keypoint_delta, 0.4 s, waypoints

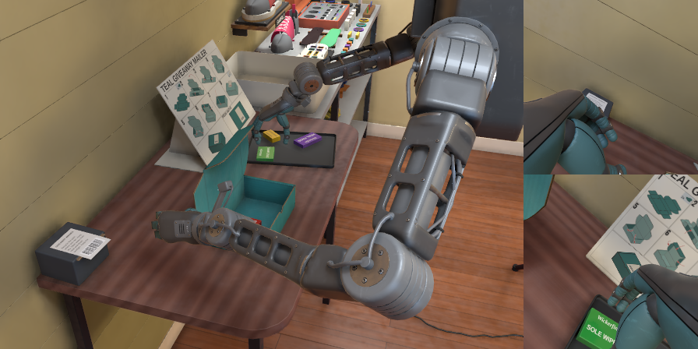R 17 826 1495, 0 100 -1, -99 1 10, 68, tips 15 6 125, 21 88 126, 4 88 126, -13 89 122. L -192 727 981, -11 50 86, 99 0 12, 31, tips 15 -24 124, 21 -70 125, 4 -70 125, -12 -70 122. Base. Camera 1741, -1 54 84, 100 2 0

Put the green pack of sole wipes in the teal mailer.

R492507536499500505499499501t500500500i500500500m500500500r500500500 L500500500505500500496500499t500500501i500500500m500500500r500501500 B500500500
